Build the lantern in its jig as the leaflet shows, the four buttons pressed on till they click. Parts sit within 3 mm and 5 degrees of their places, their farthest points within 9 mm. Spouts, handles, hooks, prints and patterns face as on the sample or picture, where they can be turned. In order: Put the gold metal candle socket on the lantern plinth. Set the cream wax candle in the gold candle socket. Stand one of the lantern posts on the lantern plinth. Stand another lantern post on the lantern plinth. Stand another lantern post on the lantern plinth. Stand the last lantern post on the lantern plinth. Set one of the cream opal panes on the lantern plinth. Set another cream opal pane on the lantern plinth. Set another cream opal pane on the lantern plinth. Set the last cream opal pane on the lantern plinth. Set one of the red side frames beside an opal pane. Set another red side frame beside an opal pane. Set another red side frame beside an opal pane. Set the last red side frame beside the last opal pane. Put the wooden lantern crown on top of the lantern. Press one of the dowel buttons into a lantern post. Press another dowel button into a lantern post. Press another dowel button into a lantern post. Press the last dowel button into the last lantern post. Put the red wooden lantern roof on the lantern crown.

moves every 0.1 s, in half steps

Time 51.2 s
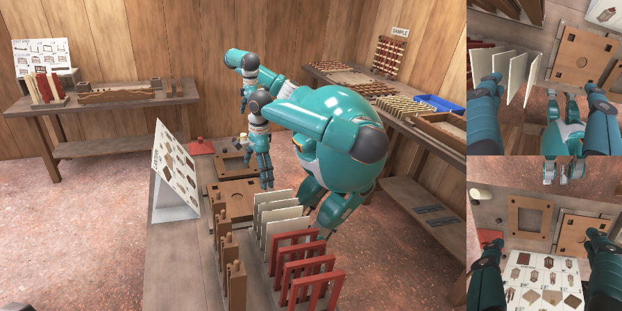C531 R516621536501600500539500408126t500425646i512574647m488574647e497576606 L518626441499600500461500592126t500575645i512426647m488426647e582580403

hold
B503502494
B512507479
B522514461
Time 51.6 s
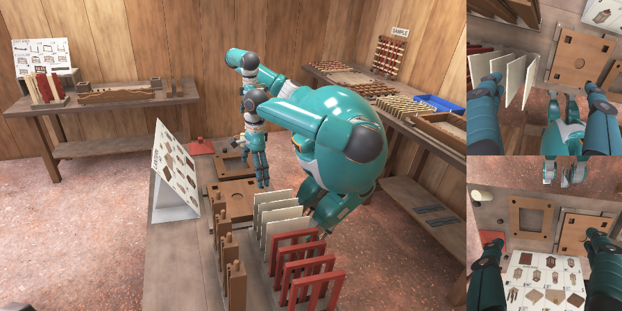C531 R516621537500600500537499407126t500425646i512574647m488574647e498576607 L515625442499600500464500593126t500575645i512426647m488426647e577580402

B530518449
B532519447
B527516454
B517510469
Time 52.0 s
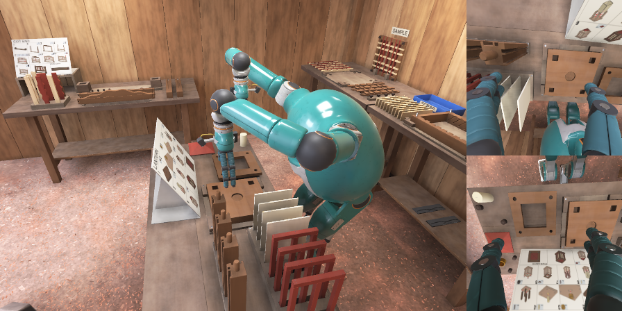C531 R506621538501600500522500402126t500425646i512574647m488574647e501577611 L490626445500600500479500598126t500575645i512426647m488426647e549580396

hold
hold
hold
hold
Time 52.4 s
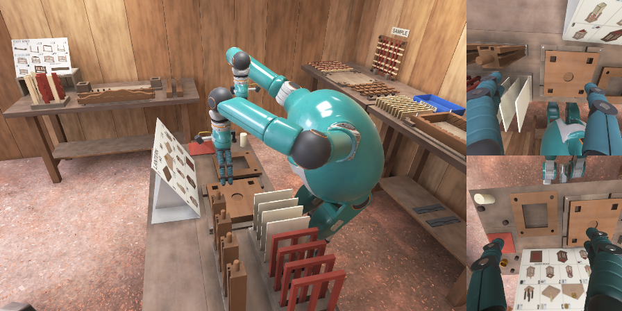C531 R507621540500600500521499402126t500425646i512574647m488574647e502576612 L490626446499600500480500598126t500575645i512426647m488426647e545580396

hold
hold
hold
R490502507t500501500i500499500m500499500 L500494500500494500500t500498500i500502500m500502500
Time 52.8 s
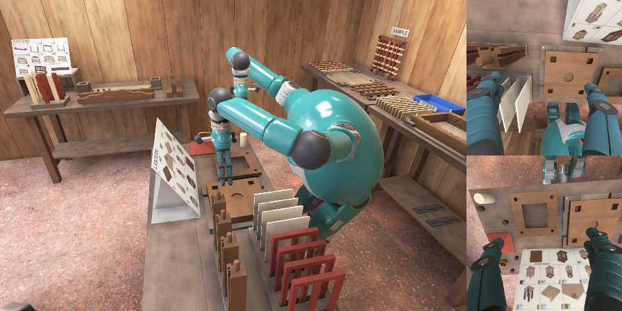C531 R506621540501600500521500402126t500425646i512574647m488574647e502576612 L490626446499600500479500598126t500575645i512426647m488426647e545580396

R476506513t500510500i500490500m500490500 L501488498500488500500t500490500i500510500m500510500
R457518522499502502500t500512500i500488500m500488500 L501478494500480500500t500488500i500512500m500512500
R441530533t500511500i500489500m500489500 L501470487500472500500t500489500i500511500m500511500
R429538540t500508499i500490499m500490499 L503466484500466500500t500492500i500511500m500511500
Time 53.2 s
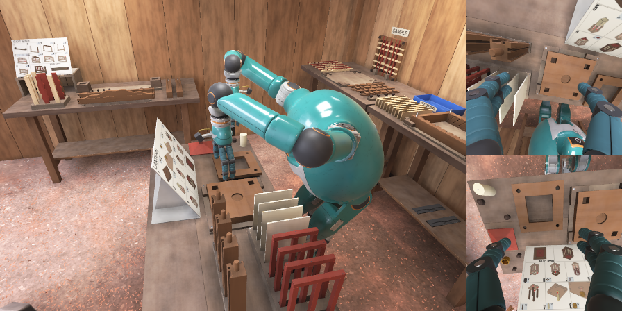C531 R498625544500600499520499402109t500436646i512562647m488562647e503580617 L490622444499600500466500594108t500564646i512438647m488438647e546579397

R421544543501502503500t500506500i500489500m500489500 L502464481500464500500t500494500i500511500m500511500
R418546544500502504500t500506500i500489500m500489500 L503466479500464500500t500494500i500511500m500511500
R420546545t500506500i500488500m500488500 L504468476500464500500t500494500i500511500m500511500
R421544548500502504500t500507500i500490500m500490500e512516521 L506474472500464500500t500493500i500511500m500511500
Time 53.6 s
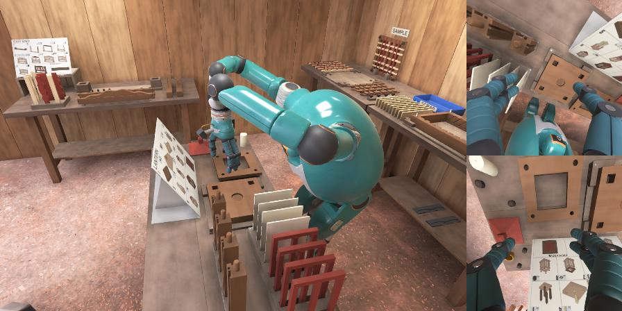C531 R479636555498600499519499402086t500445646i512548647m488548647e505587623 L491614439499600500439499579086t500555646i512452647m488452647e548576396

R421544548500502504500t500508500i500496500m500496500 L505478469500462500500t500493500i500510500m500510500
R423544549500502504500t500508500i500497500m500497500 L506482468498462499500t500492500i500504500m500504500
R422546550t500503500i500499500m500499500 L507486466498462499500t500491500i500503500m500503500
R424546551498502504500t500505500i500492499m500492499 L508492462500464500500t500491500
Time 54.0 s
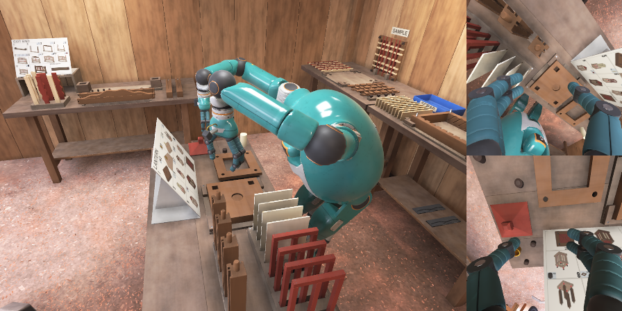C531 R464644564496600499518500402075t500452646i512544647m488544647e506591626 L492610433499600500421499562072t500547646i512458647m488458647e552575394

R425546549t500501500i500499500m500499500 L509498460500464500500t500496499i500508499m500508499e525498487
R425550549500502504500t500504500 L508502458500462500500t500501500i500501500m500501500e525496489
R428554548 L507506461500462500500t500496500i500503500m500503500
R428556547500502504500 L506510463500464500500t500498500i500497500m500497500
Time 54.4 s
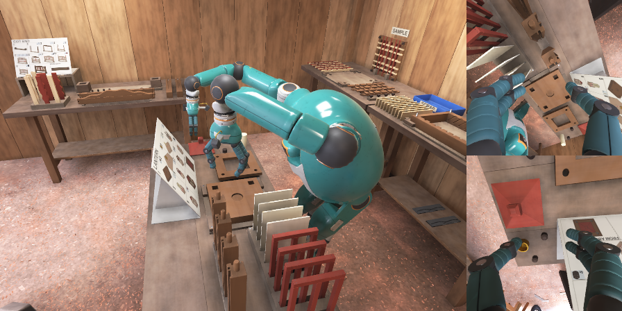C531 R445657576494600498516499401070t500455646i512543647m488543647e505596626 L494611423499600500406499534063t500542646i512462647m488462647e557576392

R429556545 L505514465500464500500i500498500m500498500
R429558545500502504500 L505518465500464500500
R429560545 L505520465500462500500
R432562544500502504500e473526472 L505522465498462499500
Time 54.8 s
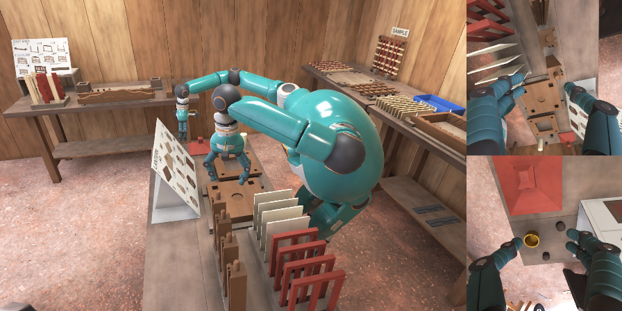C531 R430669586492600498515499401070t500456646i512543647m488543647e500603622 L495615416499600500400499507063t500541646i512460647m488460647e561578389

R435562543e473528468 L504524467499464497500
R440556536e475538467 L505522469500468500500
R452554529501500503500e477536468 L503520473500470500500
R473542516 L503516484500478500500
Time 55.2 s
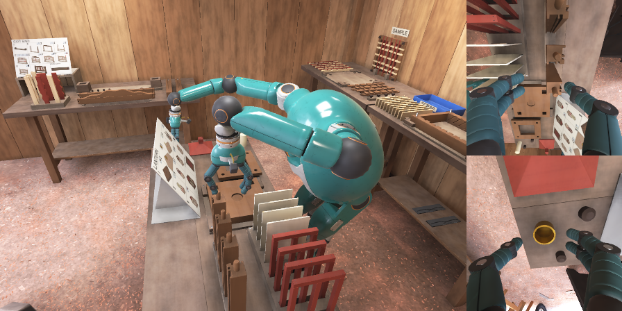C531 R418681593490600498515500401070t500456646i512543647m488543647e494610615 L496619409500600500401500483063t500541646i512460647m488460647e565580387

R491530505 L501512494500486500500
R500518500499502502500
R500506500 L500502500500498500500
hold
hold
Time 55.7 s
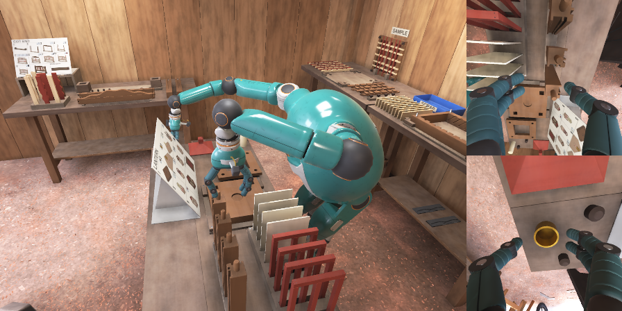C531 R418684594490599498514500401070t500456646i512543647m488543647e494612614 L496620409500600500402500479063t500541646i512460647m488460647e565580386

hold
R496510498t500508500i500492500m500492500
R494522495t500511500i500488500m500488500
R494528495t500511500i500488500m500488500
R495522498t500512500i500488500m500488500
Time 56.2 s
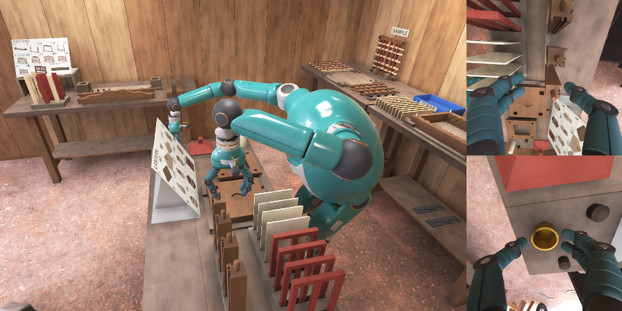C531 R417688593490599498514500401051t500465646i512533647m488533647e493615612 L496620409500600500402500479063t500541646i512460647m488460647e565580386

R498514499t500512500i500488500m500488500
Rt500509498i500493499m500493499
Rt500518494i500486496m500487496
Rt500530487i500477492m500479492
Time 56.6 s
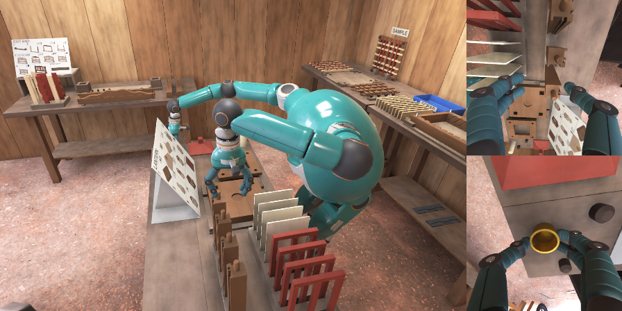C531 R416690593490599498514500401038t500472646i512527647m488526647e493616612 L496620409500600500402500479063t500541646i512460647m488460647e565580386

Ri500477492m500479492
Rt500525490i500479493m500482494
Rt500524492i500480494m500482495
hold
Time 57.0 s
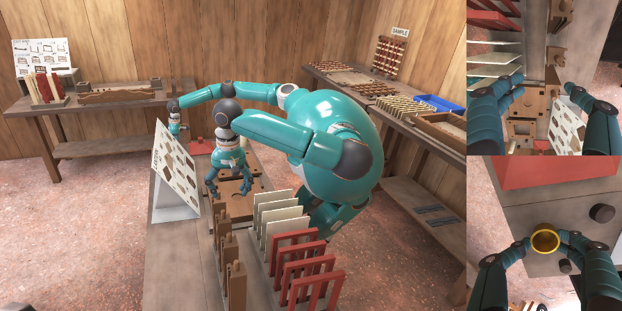C531 R416690593490599498514500401036t500473645i512527647m488526646e493616612 L496620409500600500402500479063t500541646i512460647m488460647e565580386

hold
hold
hold
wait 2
R500484500
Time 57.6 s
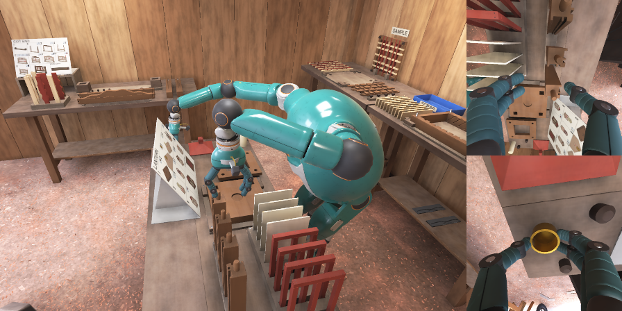C531 R416690593490599498514500401036t500473645i512527647m488526646e493616612 L496620409500600500402500479063t500541646i512460647m488460647e565580386

R503466499
R511444490
R526432477
R545436459t500527489i500477492m500480493
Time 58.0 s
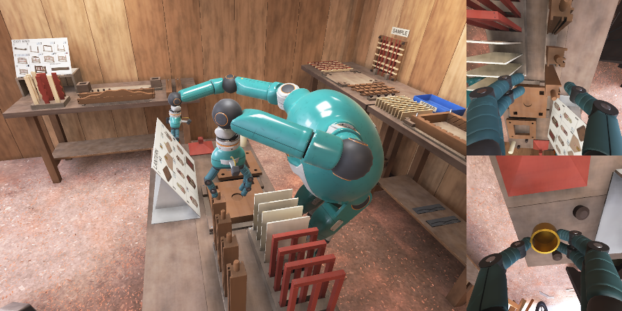C531 R420678589489599498514500401036t500473645i512527647m488526646e495610615 L496620409500600500402500479063t500541646i512460647m488460647e565580386

R562450445t500530487i500475491m500477492
R573462436t500533485i500473490m500475491e524462529
R575466435
R575470431
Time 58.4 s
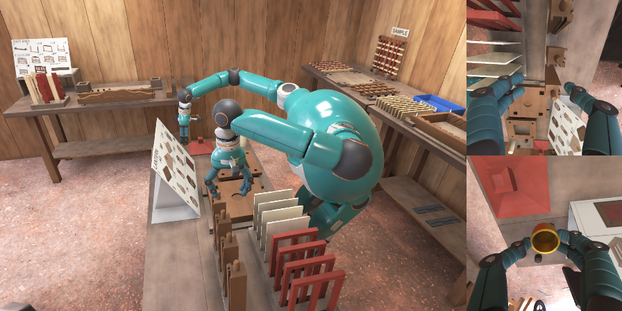C531 R436670576489599498514500401036t500473645i512527647m488526646e500602621 L496620409500600500402500479063t500541646i512460647m488460647e565580386

R574472428
R572474427
R571478425
R570480422
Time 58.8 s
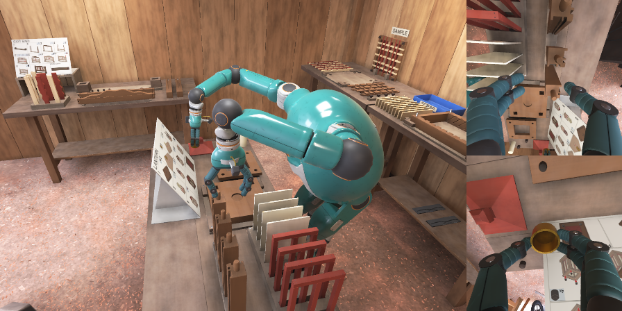C531 R452665560490599498514500401036t500473645i512527647m488526646e500600622 L496620409500600500402500479063t500541646i512460647m488460647e565580386

R567482420e482490477
R565486420e476490465
R566488418e472490459
R565488415e470494449
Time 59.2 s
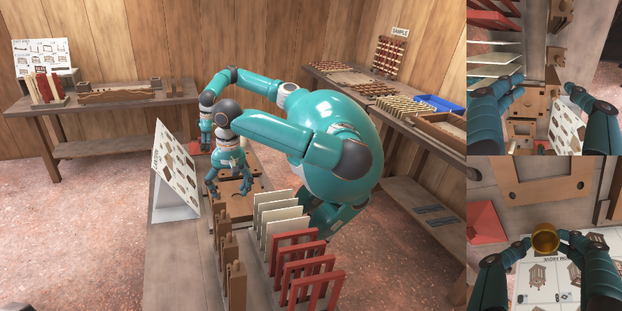C531 R466662542490599499514500401036t500473645i512527647m488526646e496598615 L496620409500600500402500479063t500541646i512460647m488460647e565580386

R563490414e468496444
R559494413e467498432
R559498413e468500426
R556498409e470496416
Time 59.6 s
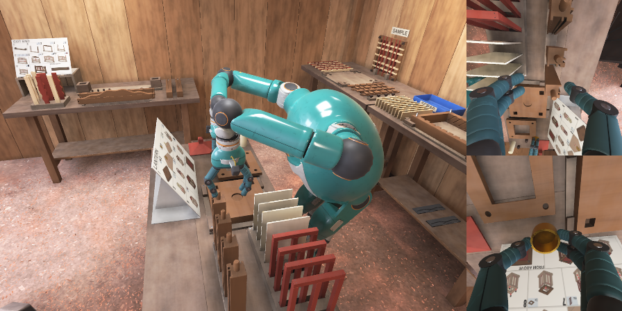C531 R478660526490600499514500401036t500473645i512527647m488526646e489597600 L496620409500600500402500479063t500541646i512460647m488460647e565580386

R555504408
R553506408
R551508407
R548512408
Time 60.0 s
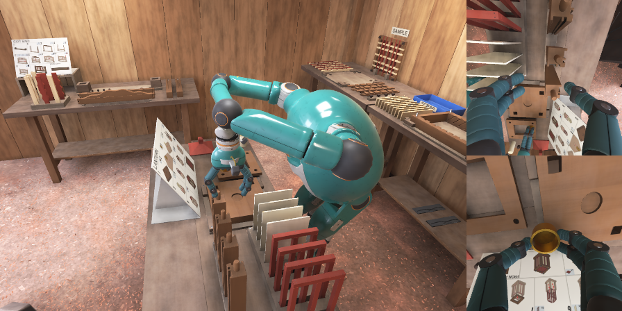C531 R489662506490600499514500401036t500473645i512527647m488526646e484598580 L496620409500600500402500479063t500541646i512460647m488460647e565580386

R548512408
R546512407e504506399
R545516411e511506404
R537532429e511518422
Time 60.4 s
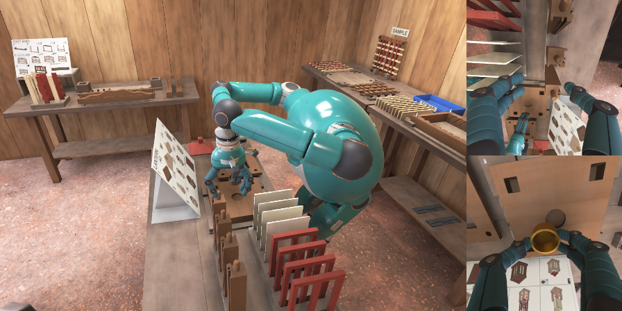C531 R500666484491600499514500401036t500473645i512527647m488526646e485600557 L496620409500600500402500479063t500541646i512460647m488460647e565580386

R523548453e508528449
R510546478e504524477
R503534493e501518494
R500518500
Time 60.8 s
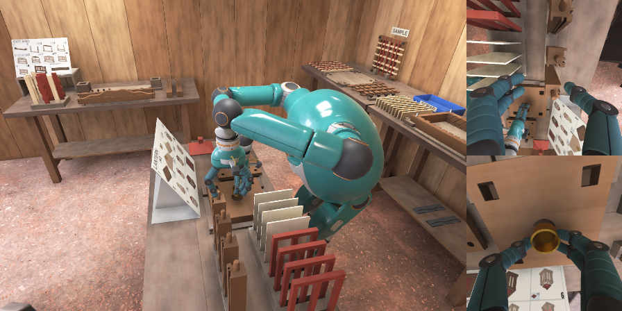C531 R503675480491600499514500401036t500473645i512527647m488526646e486605550 L496620409500600500402500479063t500541646i512460647m488460647e565580386

hold
R500498500
hold
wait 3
R500502500
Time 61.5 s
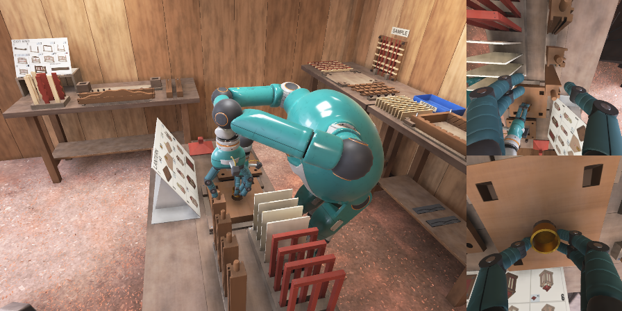C531 R503675480491600499514500401036t500473645i512527647m488526646e486605550 L496620409500600500402500479063t500541646i512460647m488460647e565580386

R497506501498500499500
R497510501
R499512502499500497500
R499512502
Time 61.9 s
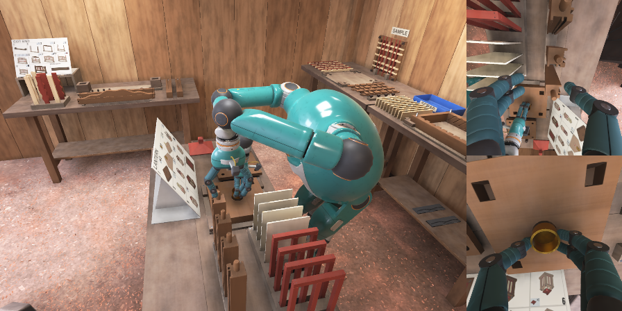C531 R502677480492600498514499401036t500473645i512527647m488526646e486607551 L496620409500600500402500479063t500541646i512460647m488460647e565580386

R497510501
R498510499
R501510498
R502510501t500531486i500472489
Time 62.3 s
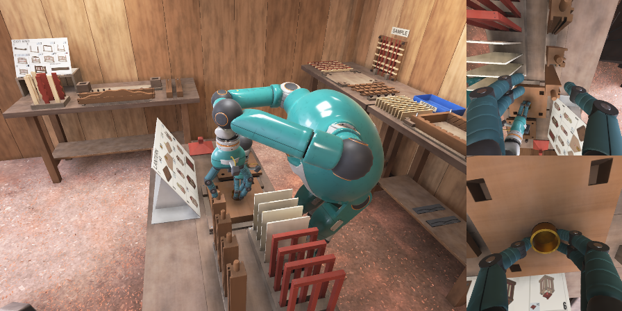C531 R502680480492600498514499401036t500473645i512527647m488526646e485609551 L496620409500600500402500479063t500541646i512460647m488460647e565580386

R500510500
R500512500
hold
R500500500
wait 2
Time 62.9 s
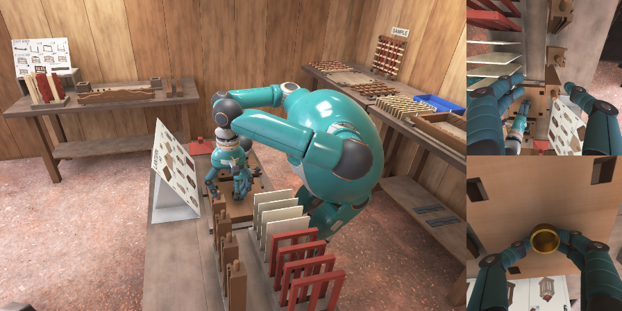C531 R502681480492600498514499401036t500473645i512527646m488525646e485610551 L496620409500600500402500479063t500541646i512460647m488460647e565580386

R502500501
hold
hold
R500498500t500529488i500475491m500477492
R500496500t500514496i500488497m500489497
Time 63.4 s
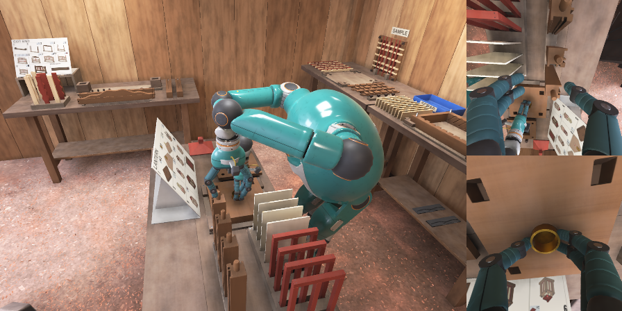C531 R502681480492600498514499401036t500473645i512527646m488526646e485610551 L496620409500600500402500479063t500541646i512460647m488460647e565580386

R500484500t500499500i500500501m500501500
R499466502498498499500t500498500i500502500m500502500
R499444506498490499500t500498500i500503500m500503500
R497428516501480498500t500497500i500503499m500503500
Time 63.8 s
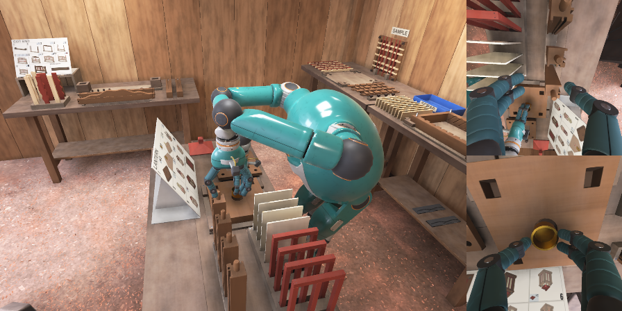C531 R502672481492600496519498402041t500470645i512530647m488528647e485606553 L496620409500600500402500479063t500541646i512460647m488460647e565580386

R495418531503472499500t500491500i500509500m500510500
R492416547501466498500t500488500i500511500m500512500
R491414553501464498500
R491412555503464497500m500506500e502452558
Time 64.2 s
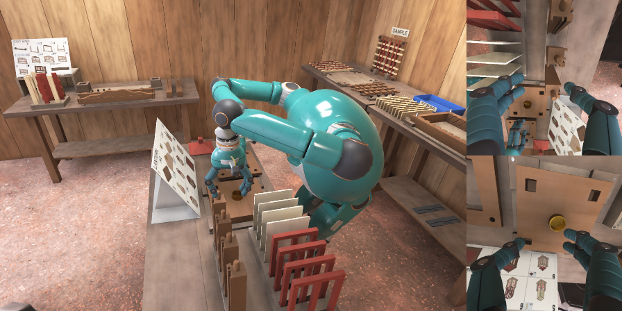C531 R501653491494600495543498410063t500459645i512540647m488539647e484597563 L496620409500600500402500479063t500541646i512460647m488460647e565580386

R492416556503464497500e505452557
R493422558503462497500
R495428564503462499500
R496434568503464499500
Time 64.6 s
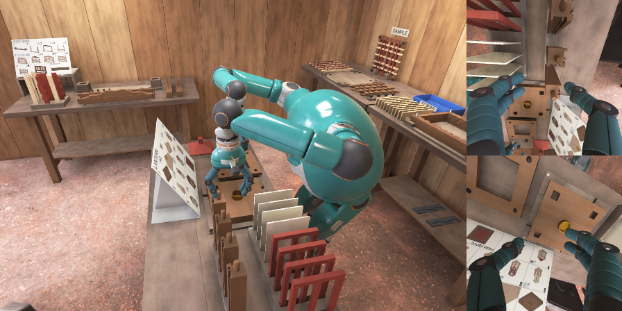C531 R499637504497600495566499425065t500458645i512541647m488541647e486589577 L496620409500600500402500479063t500541646i512460647m488460647e565580386

R496438577503464499500
R499444585503464497500
R500454592503464497500
R501462595503464499500e529492586
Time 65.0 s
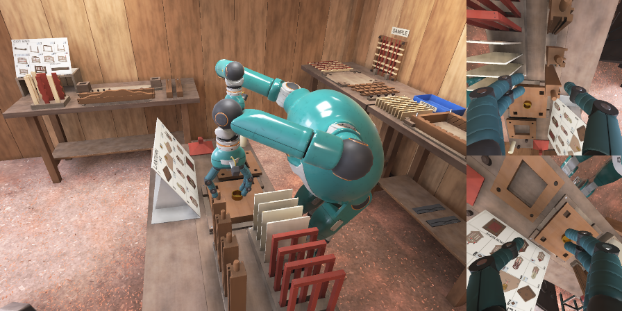C531 R499625523499600496584499445065t500458645i512541647m488541647e489586593 L496620409500600500402500479063t500541646i512460647m488460647e565580386

R500468597503462499500e536494586
R498470598503462499500
R492470600503464499500
R490470599504464500500
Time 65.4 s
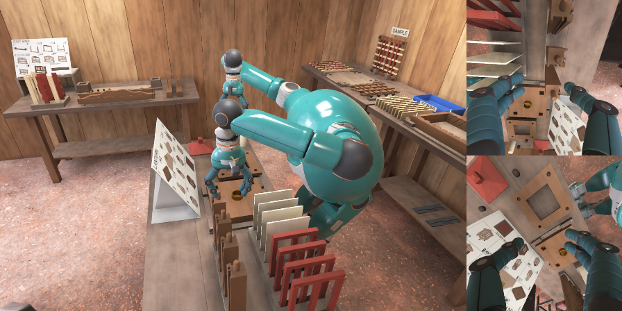C531 R498619544500600497595499470065t500458645i512541647m488541647e498586613 L496620409500600500402500479063t500541646i512460647m488460647e565580386

R488472600504462500500
R487472597504464500500
R487476591503466499500e559498559
R489480578503470499500e555496549
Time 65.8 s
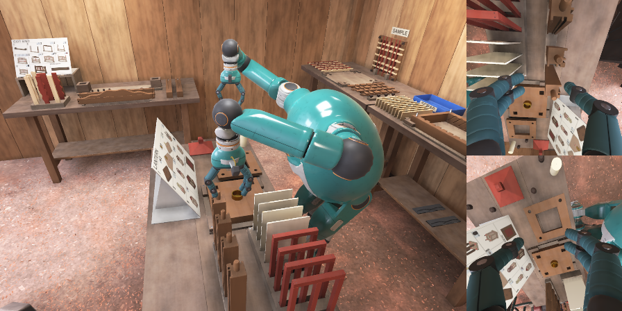C531 R496613564501600499600499496065t500458645i512541647m488541647e510587628 L496620409500600500402500479063t500541646i512460647m488460647e565580386

R491490555503478499500
R495498531502486501500
R497502512502492501500
hold
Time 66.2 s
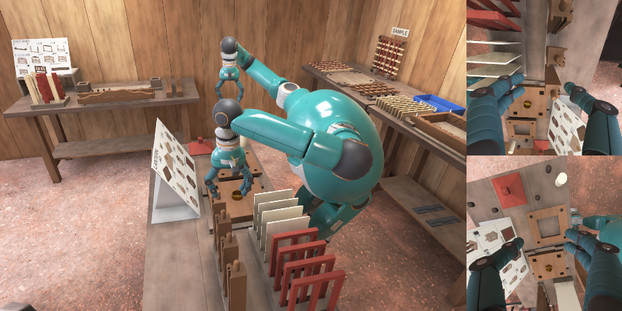C531 R495613570501600500600500505065t500458645i512541647m488541647e516587633 L496620409500600500402500479063t500541646i512460647m488460647e565580386

hold
R500500500
R500498500 L500498500
R500488500e493500497 L502486501e497502497
R503470499499500502500e491490496 L502468501499500502500e495496496
